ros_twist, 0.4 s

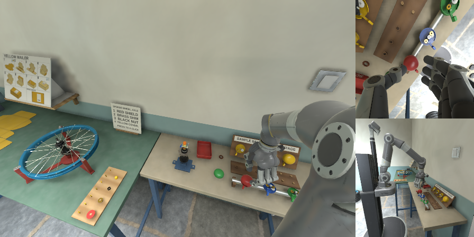R 447 -91 128, -6 -4 -100, -89 -44 8, 39, tips 0 -32 175, 30 30 177, 0 30 178, -30 30 178. Base. Camera 24 176 734, 76 17 -62, 22 -98 0

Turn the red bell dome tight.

twist: {linear: {x: -0.001, y: -0.005, z: -0.008}, angular: {x: 0.02, y: 0.01, z: 0.00}}
gripper: {position: 0.039}
thumb: {thumb_x: 0.000, thumb_y: 0.000, thumb_z: 0.000}
index: {index_x: 0.000, index_y: 0.000, index_z: 0.000}
middle: {middle_x: 0.000, middle_y: 0.000, middle_z: 0.000}
ring: {ring_x: 0.000, ring_y: 0.000, ring_z: 0.000}
cmd_vel: {linear: {x: 0.000, y: 0.000}, angular: {z: 0.000}}
